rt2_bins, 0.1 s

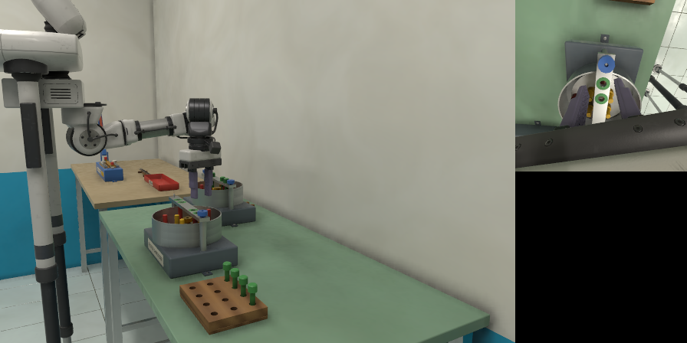R 532 -315 1036, 0 -1 -100, -90 -44 1, 38. Base. Camera 283 -1406 1290, 35 92 -17, 94 -35 1

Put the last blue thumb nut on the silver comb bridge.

0 130 146 131 128 128 149 167 128 128 128
